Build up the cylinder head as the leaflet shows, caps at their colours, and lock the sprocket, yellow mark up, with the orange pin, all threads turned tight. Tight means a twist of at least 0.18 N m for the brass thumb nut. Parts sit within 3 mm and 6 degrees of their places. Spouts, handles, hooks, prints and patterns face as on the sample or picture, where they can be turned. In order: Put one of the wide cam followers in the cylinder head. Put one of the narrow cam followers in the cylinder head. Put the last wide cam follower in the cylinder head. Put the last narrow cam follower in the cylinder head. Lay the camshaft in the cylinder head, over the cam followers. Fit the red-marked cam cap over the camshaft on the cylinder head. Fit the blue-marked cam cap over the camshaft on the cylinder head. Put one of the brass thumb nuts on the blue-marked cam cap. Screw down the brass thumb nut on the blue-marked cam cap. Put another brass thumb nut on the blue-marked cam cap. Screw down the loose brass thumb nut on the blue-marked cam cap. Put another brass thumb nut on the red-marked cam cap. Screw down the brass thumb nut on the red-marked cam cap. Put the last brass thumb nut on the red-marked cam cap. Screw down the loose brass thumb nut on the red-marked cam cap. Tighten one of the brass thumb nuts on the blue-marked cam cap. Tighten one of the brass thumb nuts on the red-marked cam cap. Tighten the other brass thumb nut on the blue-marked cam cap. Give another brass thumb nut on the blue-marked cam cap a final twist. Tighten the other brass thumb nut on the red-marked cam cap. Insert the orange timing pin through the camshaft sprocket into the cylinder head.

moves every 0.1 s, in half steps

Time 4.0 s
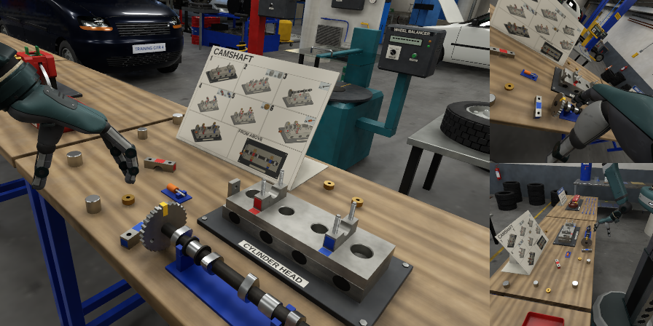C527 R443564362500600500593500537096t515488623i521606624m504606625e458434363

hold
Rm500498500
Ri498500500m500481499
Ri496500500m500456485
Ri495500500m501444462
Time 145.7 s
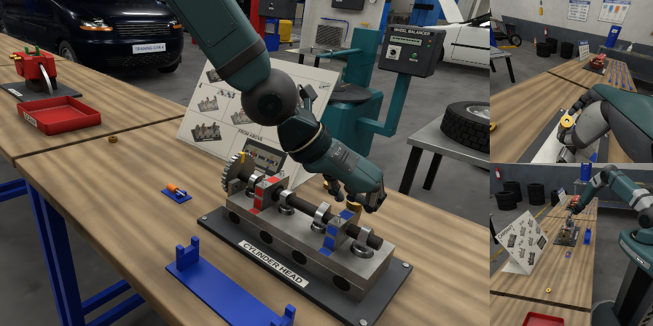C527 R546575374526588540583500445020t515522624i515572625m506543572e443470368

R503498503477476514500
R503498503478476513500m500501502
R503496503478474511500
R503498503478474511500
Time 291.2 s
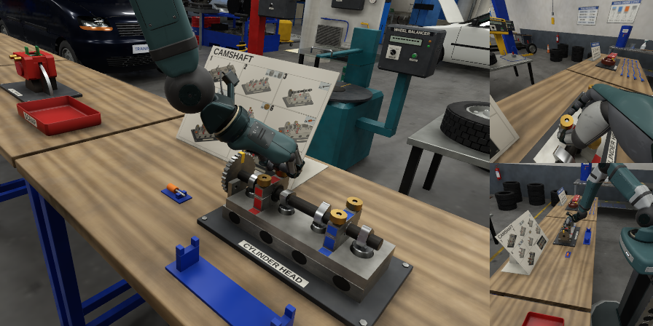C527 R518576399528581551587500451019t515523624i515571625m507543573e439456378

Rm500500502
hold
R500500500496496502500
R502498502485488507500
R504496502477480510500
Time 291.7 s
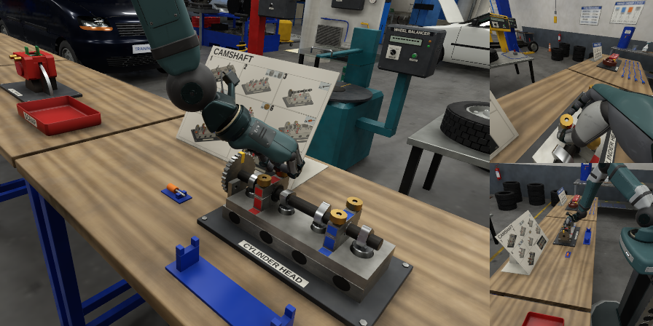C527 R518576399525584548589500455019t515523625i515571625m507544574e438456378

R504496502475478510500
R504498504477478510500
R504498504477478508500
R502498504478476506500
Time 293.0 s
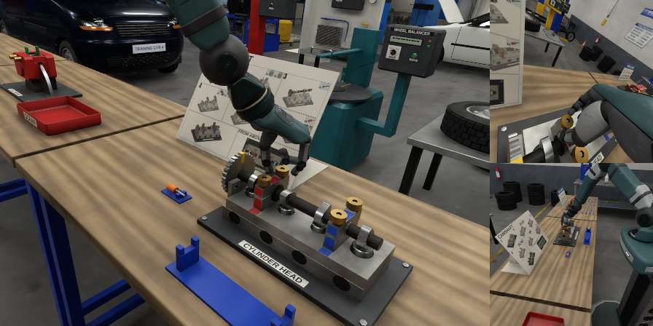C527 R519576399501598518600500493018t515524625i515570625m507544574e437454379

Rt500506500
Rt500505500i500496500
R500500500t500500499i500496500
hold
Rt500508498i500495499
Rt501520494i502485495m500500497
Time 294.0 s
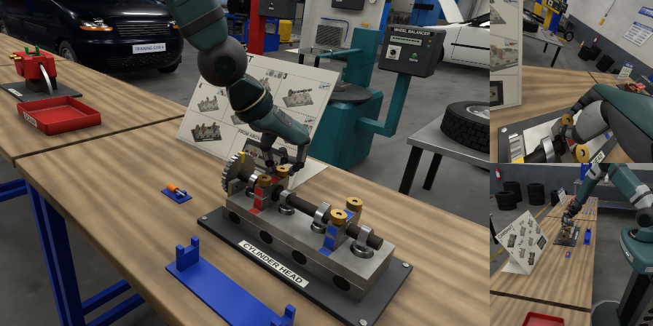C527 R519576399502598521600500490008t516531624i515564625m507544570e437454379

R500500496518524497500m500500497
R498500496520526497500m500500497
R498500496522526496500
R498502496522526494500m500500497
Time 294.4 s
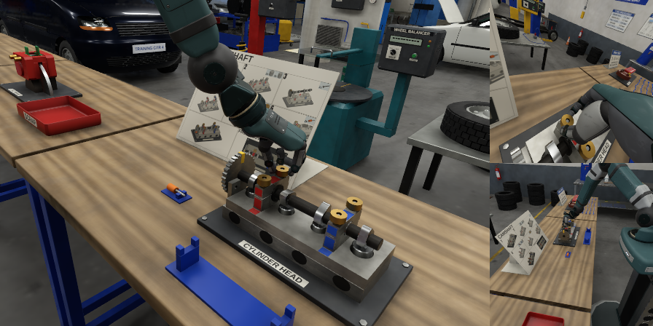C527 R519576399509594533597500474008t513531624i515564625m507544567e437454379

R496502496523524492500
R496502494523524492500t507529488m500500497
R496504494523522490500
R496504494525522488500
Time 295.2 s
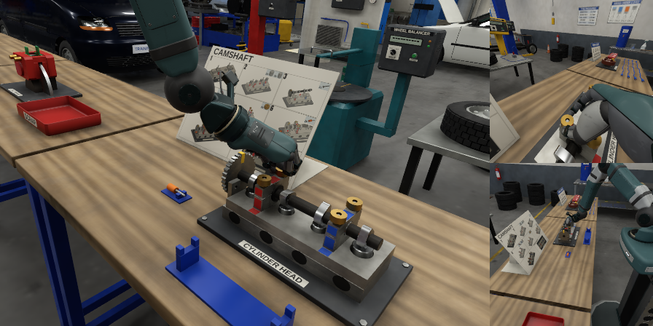C527 R518576399528581551587500452007t511533623i516564625m507545562e438456378

hold
Rt506515495i502485495
Rt499500500i500499500
Rt500498500i500502500
Rt500496500i500504500
R500500498t502493500i500505500m500499503
Rt503492500i499506500m500498507
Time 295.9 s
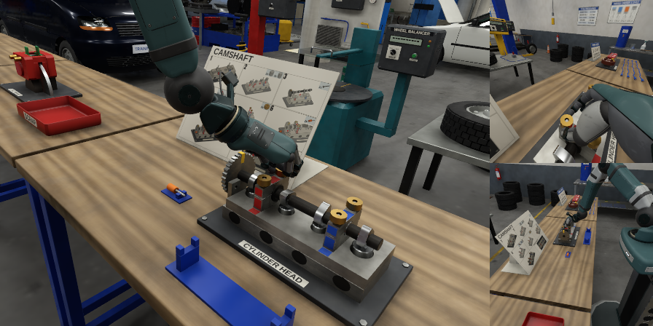C527 R518576399528581551587500451012t511529624i516568625m507545562e439456378

Rt503495501i499502500m500498508
Rm500499507
Rt502500501m499501505
Rm499501504
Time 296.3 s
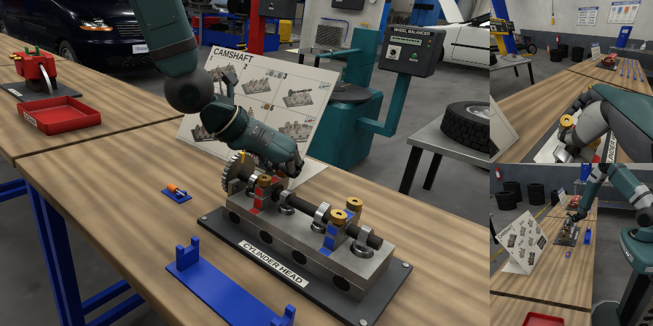C527 R518576399528581551587500451019t514523624i515571625m507543571e439456378

hold
hold
R502500502490492505500
R504500502479482511500
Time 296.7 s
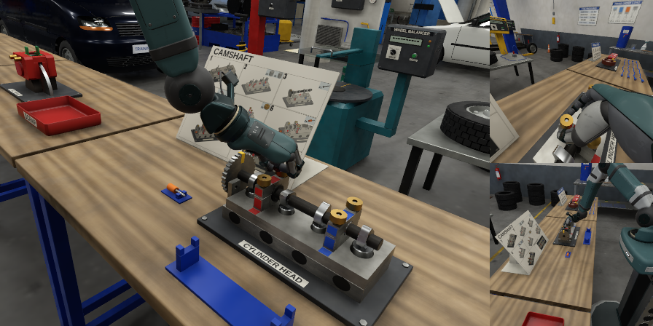C527 R518576399528582550588500452019t515523625i515571625m506543574e438456378

R506498504475478512500
R504498504475476510500
R504498504475474508500
R502498504475474508500
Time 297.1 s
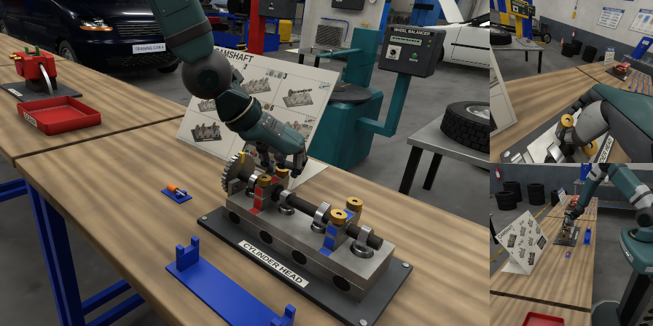C527 R519576399512592536595500470019t515523625i515571625m506543574e437455378

R502498504476474506500
R502498504478472504500
R502498504478472503500
R502498504478472503500
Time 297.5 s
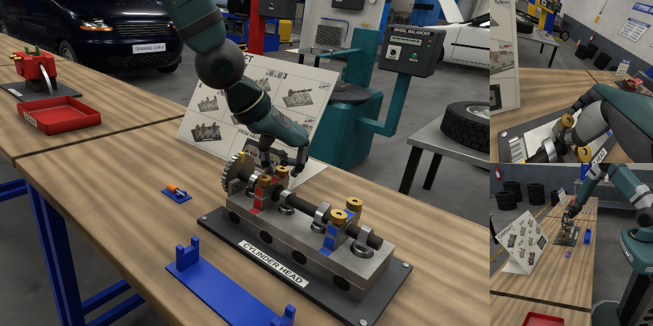C527 R519576399503598521599500490019t515523625i515571625m506543574e437454379

R502500504478472503500
R502500504478472501500
R502500504480472499500
R500500504480472497500
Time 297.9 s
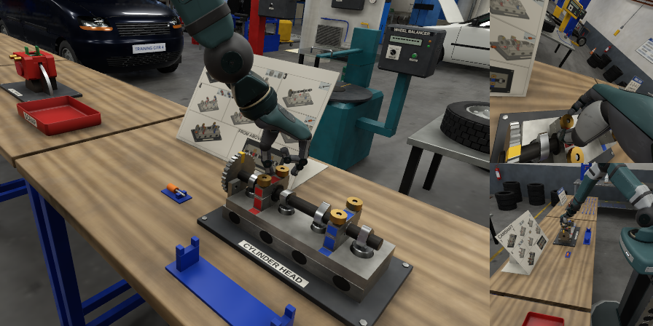C527 R519576400499600505599500511019t515523625i515571625m506543574e437455380

R500500502488482497500
R500498502
hold
Rt500506500i500496500
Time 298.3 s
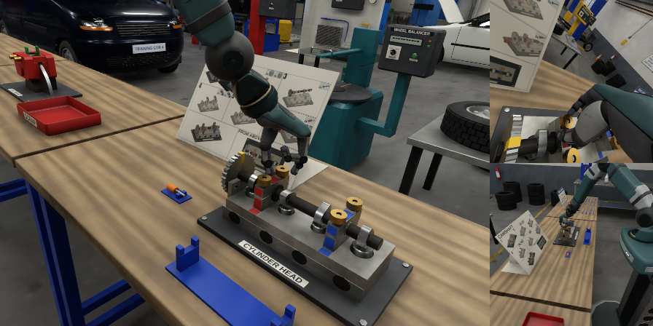C527 R519576400500600500598500519019t515523625i515571625m506543574e437455380

hold
Rt500506500i500496500
Rt500505500i500496500
R500500500t500500499i500496500
Ri500495500
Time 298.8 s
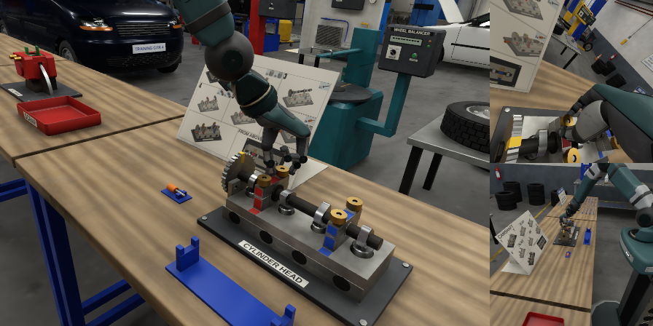C527 R519576400500600500598500518012t515528625i516566626m506543574e437455380

Rt500508498i500495499
Rt502520495i502485495m500500497
Rt502522494i502484494
R500496500t502516496i502488496m500500497
R500492500t502516495i502486495m500500497
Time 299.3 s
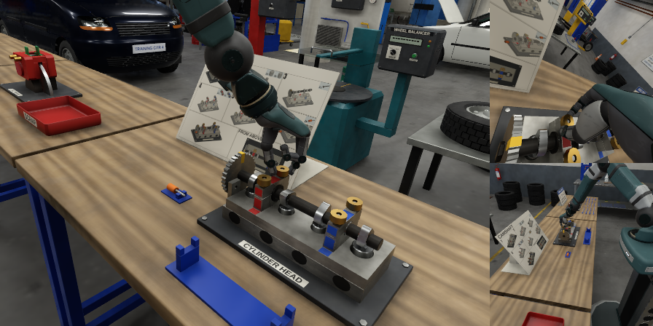C527 R519576400500600500598500519009t514530624i516565625m506544571e437454380

R500488500t503519494i503483494m500500497
R500486500t504522493i503480493m500500497
Rt504525491i503477491m500500497
Rt504528489i503474490m500500497
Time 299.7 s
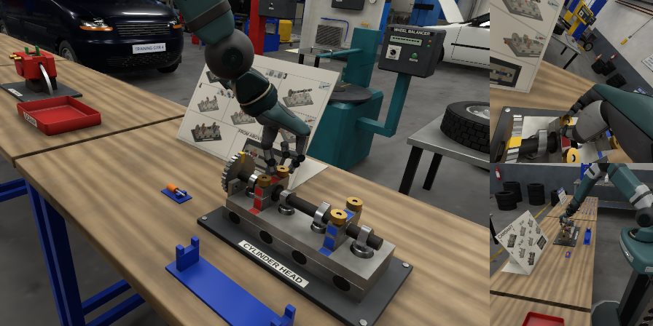C527 R519575400500600500598500519008t514531624i515565625m506544567e437454380

Rt505530487i504472488m500500497
Rm500500497
Rt505523491i504479492
Rt501508498i500493498m500500501
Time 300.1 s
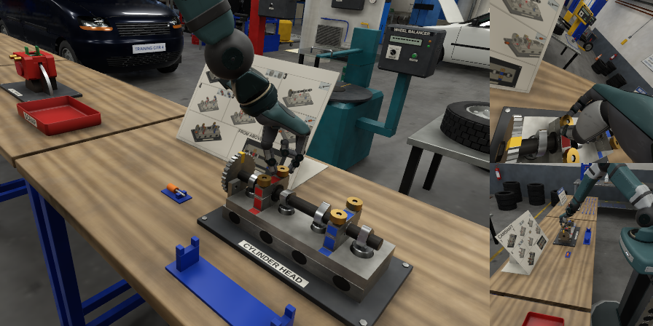C527 R519575400500600500598500519008t514531624i516564625m506544564e436454380

Rt500499500i499501500
Rt500497500i499503500
Rt500496500i499505500
Rt501492500i500507500m500501503
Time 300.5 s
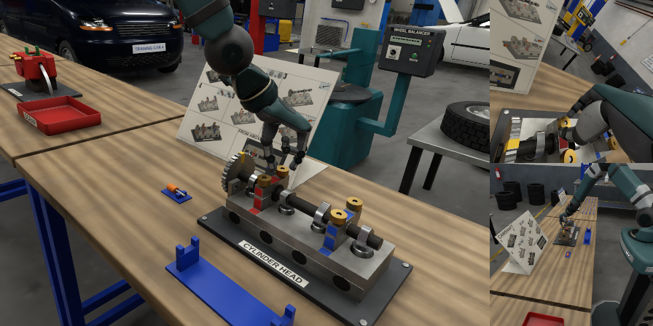C527 R519574400501600500598499519014t513527625i515568625m506544566e436453380

R500504498t501494500i500504500m500501504
Rm500500504
Rm500501503
Rt501500500m500500502
Rm500500502
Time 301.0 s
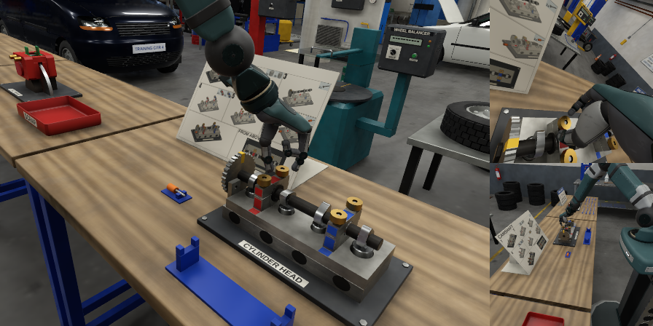C527 R519574400500600500598500518021t514522624i515571625m506544570e436453380

Rm500500502
Rm500500502
Rm500500502
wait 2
R500506500m500500501
R500510500
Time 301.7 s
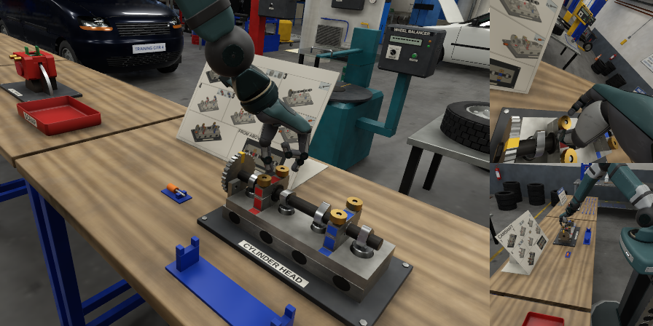C527 R519575400500600500598500518021t515522625i515571625m506544573e436454380

R500510500
R500506500
hold
hold
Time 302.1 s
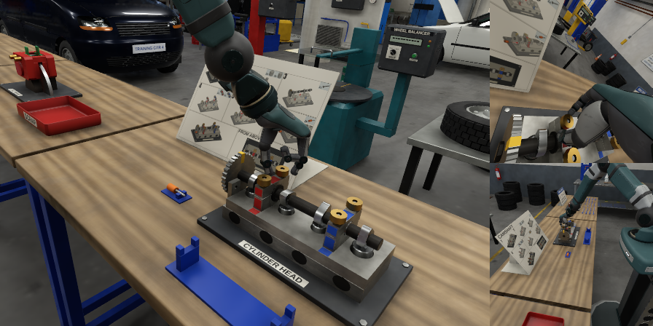C527 R519576400500600500598500518021t515522625i515571625m506544574e437455380

Rt500506500i500495500
hold
hold
Rt500505500i500495500
Rt500505500i500495500
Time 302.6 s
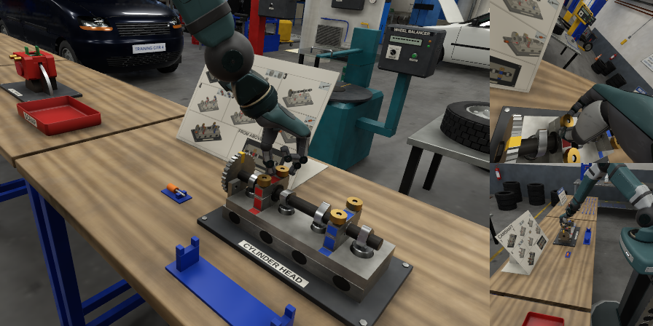C527 R519576400500600500598500518012t515528625i515566626m506544574e437455380

Ri500498500
R500502500t501510497i501490497m500500499
Rt502521492i503479492m500500497
Rt503530487i505470487
Rt504529488m500500497
R500500500t504530488m500500497
Rm500500497
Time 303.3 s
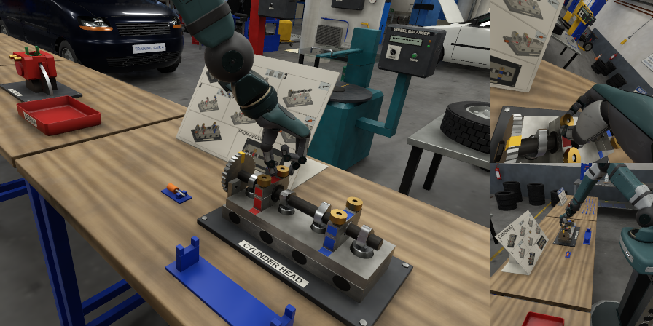C527 R519576400500600500598500518008t515531624i517564625m506544570e437455380

Rt504529488m500500497
R500496502
R500492502t505529488m500500497
R500488502
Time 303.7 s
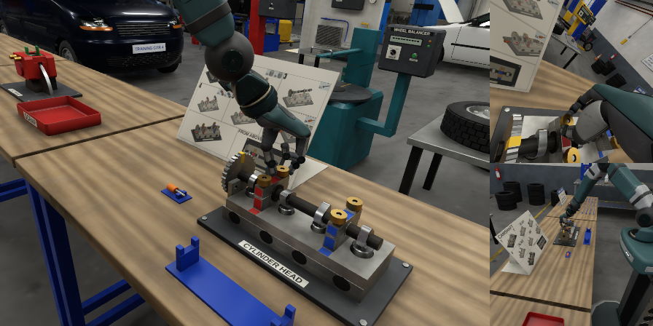C527 R519576400500600500598500518008t514531624i517564625m506544567e437454380

R500484500
R500480500m500500497
R500478502
hold
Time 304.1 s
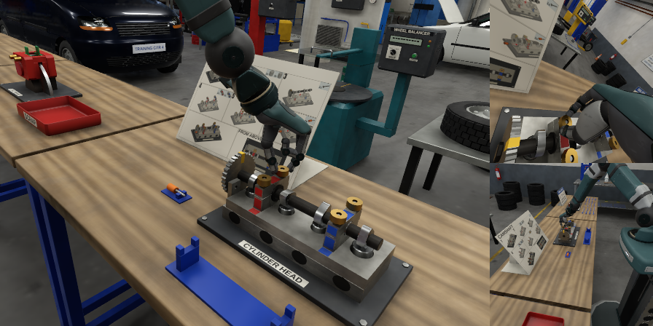C527 R519574400500600500598500519008t513531624i518563625m506544564e436453380

Rt508529488m500501499
Rt504524489i502476488
hold
R498498500t504524490i502476489
R498488500t503516494i501483493m500499503
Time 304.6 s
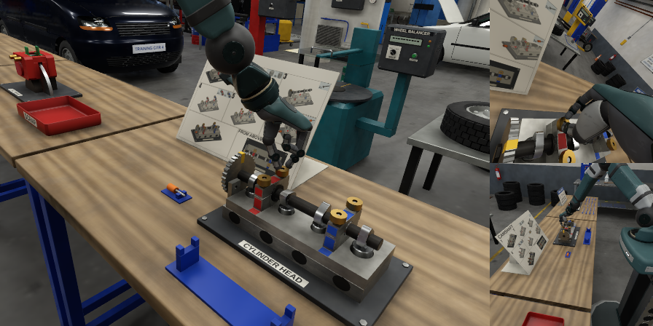C527 R519573400501600500598499519001t514536623i518559624m506545563e436453380

R496478500t502500500i499498499m500498507
R498476498t502489502i498509501m500499507
Rt501482503i498517503m500500506
Rt500487502i498513502m500500505
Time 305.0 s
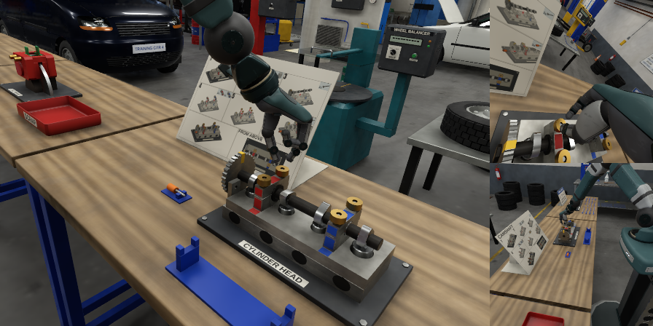C527 R519569400501600500598499518008t515530624i517564625m506544570e434451380

hold
Ri499502500m500500502
R498500500m500500502
hold
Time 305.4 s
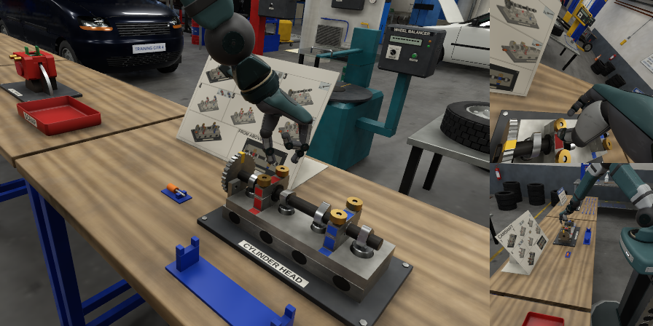C527 R519570400500600500598500518017t515525624i516569625m506543573e434451380

hold
R498500500
hold
hold
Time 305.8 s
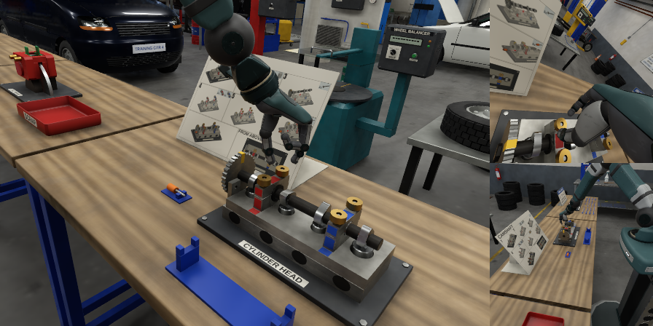C527 R519570400500600500598500518017t515524624i516570625m506543574e434451380

hold
Rt500499501i500502501
Rt500491501i500510502m499501511
Rt500478502i500521502m498510532
Rt500472500i503530499m497538547
Rt500474498i505525497m498560539
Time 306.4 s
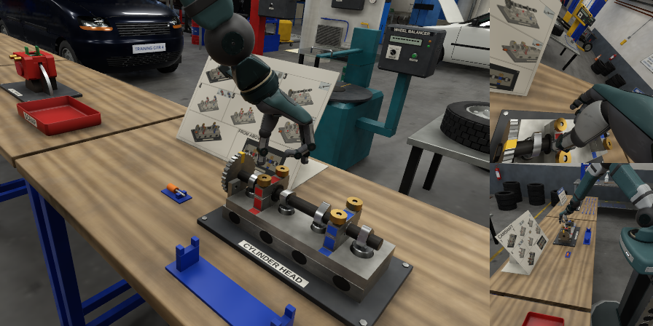C527 R519570400500600500598500518062t515502626i517595627m504562615e434451380

Rt500482496i505516496m499554520
Ri503507498m501528503
Rm501512499
hold
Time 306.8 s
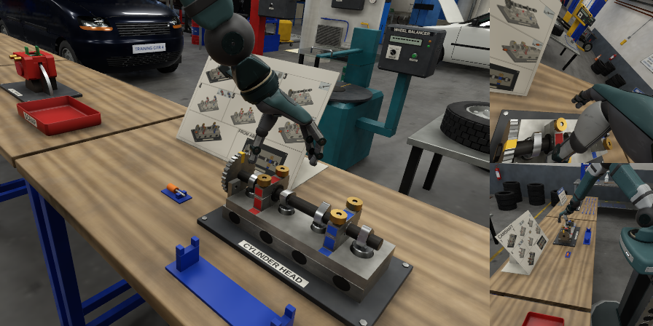C527 R519570400500600500598500518096t515489623i521606624m504604625e434451380

Rt500499500
hold
hold
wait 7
R500502502492490499500t500511501i500492501m500493500
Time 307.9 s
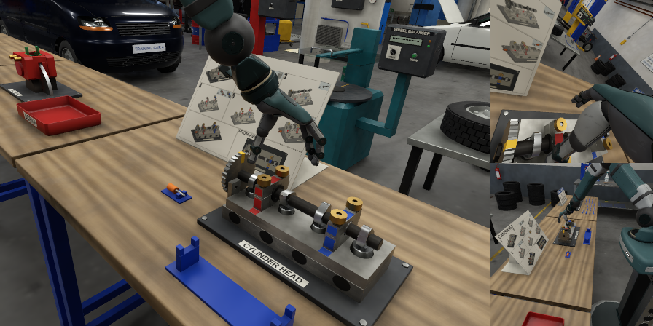C527 R519570400500600500598500519096t515488623i521606624m504607625e434451380

R498504504486478497500t500517501i500484501m500487500
R496506504482474495500t500516501i500485501m500487500
R496504504482474495500t500514500i500488500m500487500
R498504502482476493500t500513500i500488500m500487500
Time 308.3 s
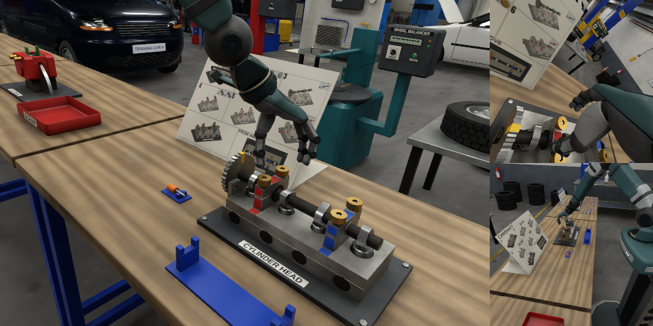C527 R518571400504599489594500535071t515505624i521590625m504593625e434451381

R498504502482476493500t500513500i500488500m500488500
R496506504482476493500t500512500i501488500m500488500
R496504504485478491500t500503500i501495500m500489500
R496502502490486493500t500502500i500495500m500495500
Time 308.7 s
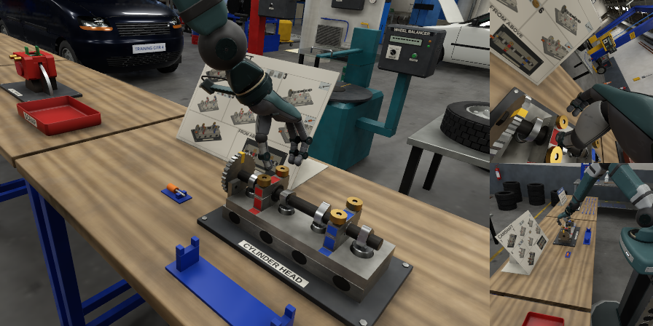C527 R518572400514596478585500552043t515518624i521576625m504576625e434451382

R498502500t500502500i500497500m500496500
R500508500m500498500
R500516500t500502500i500498500m500499500
R500518500t501509499i500493499m500496500
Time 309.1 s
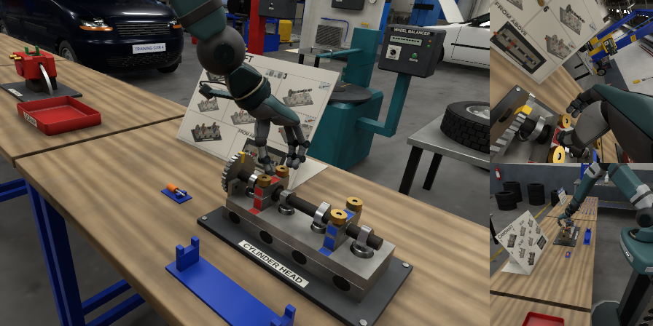C527 R518574400514596477585500553039t515520624i521573625m504574625e435452382

R500516500t500503500i500497500m500499500
R500510500t500509499i500494499m500497500
Rt499496500i500504500m500501500
hold
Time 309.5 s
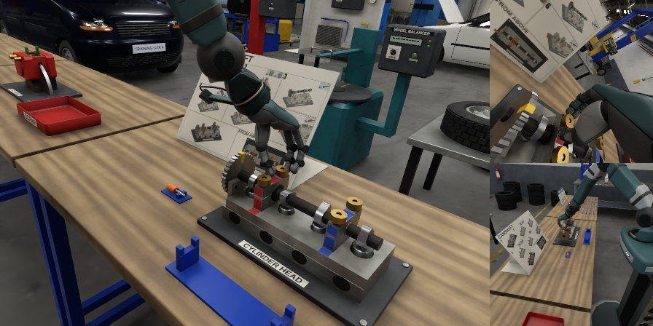C527 R518576400514596477585500553031t515525624i521570625m504572625e436454382

Rt500494501i500505501
Rt500499500i500501500
R502500502t501505500i500497500m500498500
Rt500505500i500495500m500496500
Rm500496500
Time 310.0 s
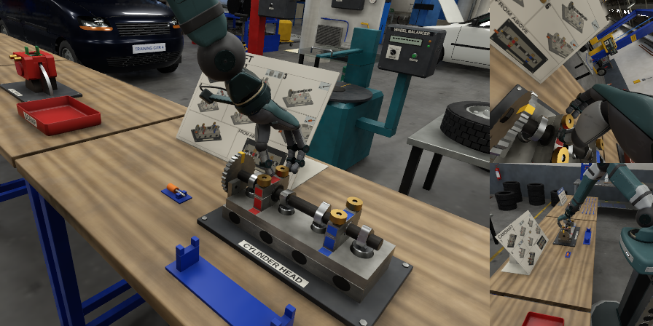C527 R518576400514596477585500553033t515523624i521571625m504572625e436454382

Rt500503500i500496500m500496500
Rt500503500i500495500m500496500
Rt500503500i500495500m500496500
Rt500503500i500501500m500496500
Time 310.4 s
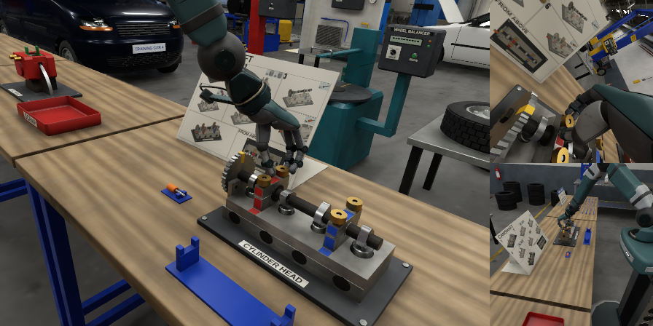C527 R518576400514596477585500553024t515528624i521566626m505567625e436454382

Rt500504500i500501500m499500500
Rm500501500
Rt500501500i500498500m500499500
Rt501508497i499492498m500495498
Rt501516494i499487496m500492497
Rt502520493i499485495m500492497
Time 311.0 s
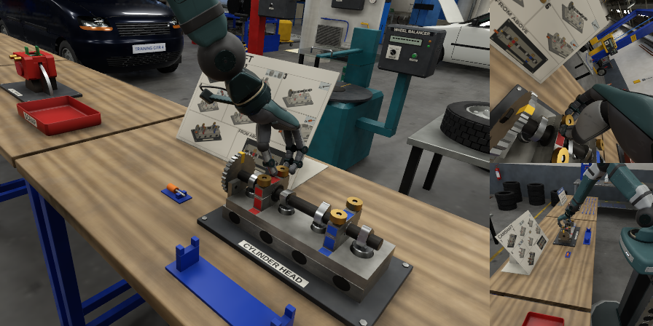C527 R518576400514596477585500553018t516532623i521565625m504565625e436454382

R500498500
Rt502520493m501492498
R500498500502502500500t502521492i499486495m501491497
R502498498508512505500t502522492i499485495
R502496498515522509500
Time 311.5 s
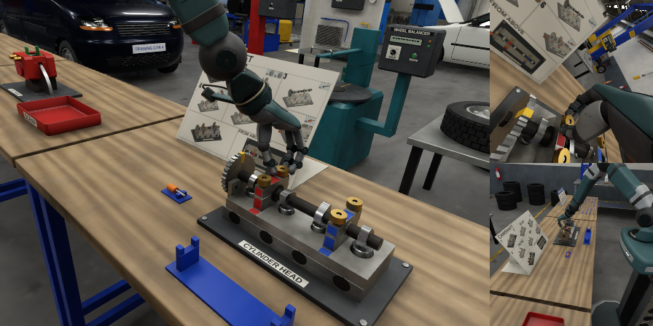C527 R518576400512597479587500550017t515532623i521564625m504565625e436454382

R502496496519528509500t503524491i499484495m500490497
R502498494521530509500t504527489i499483494m500489496
R502498494522532507500t505528488
R502498494522532507500
